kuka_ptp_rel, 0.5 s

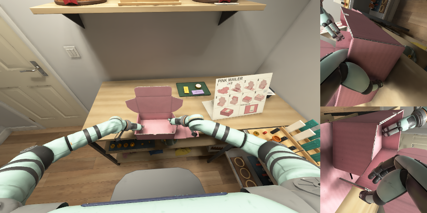R joints 27 44 -54 103 39 -40 -27, 455 -128 72, 67 -11 -73, 7 99 -9, 28, tips 14 18 104, 18 58 106, 3 58 105. L joints 34 43 -62 90 74 -36 -47, 436 118 18, 42 1 -91, 0 100 1, 5, tips 11 -30 104, 18 -47 104, 3 -48 104. Torso joints 399. Base. Head -4 49. Camera 70 -6 678, 64 -4 -76, -6 -100 0

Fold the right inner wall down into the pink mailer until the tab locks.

R: PTP_REL {A1 0.63, A2 7.28, A3 3.43, A4 5.16, A5 17.03, A6 -3.91, A7 11.28}
R: GRIP(37.3)
R: SET_thumb({thumb_x -0.1, thumb_y -5.0, thumb_z 0.0})
R: SET_index({index_x 0.0, index_y 4.5, index_z 0.0})
R: SET_middle({middle_x 0.0, middle_y 5.5, middle_z 0.0})
L: PTP_REL {A1 0.01, A2 0.26, A3 0.11, A4 0.55, A5 -0.27, A6 -0.27, A7 0.58}
L: GRIP(0.0)
